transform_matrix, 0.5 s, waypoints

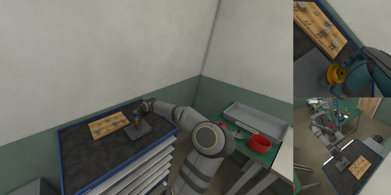R 490 -159 85, 1 1 -100, 100 4 1, 28, tips 13 10 104, 12 65 105, 5 38 53. Base. Camera 12 106 604, 69 -49 -53, -58 -82 0
matrix: -0.040 0.999 0.009 0.490 0.999 0.040 0.009 -0.159 0.008 0.009 -1.000 0.085; gripper: 0.028; thumb: 0.013 0.010 0.104; index: 0.012 0.065 0.105; middle: 0.005 0.038 0.053
base: 0.000 0.000 0.000

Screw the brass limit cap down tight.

matrix: 0.511 0.860 0.006 0.490 0.860 -0.511 0.001 -0.159 0.004 0.005 -1.000 0.085; gripper: 0.014; thumb: 0.017 0.051 0.090; index: 0.019 0.028 0.090; middle: 0.005 0.038 0.052
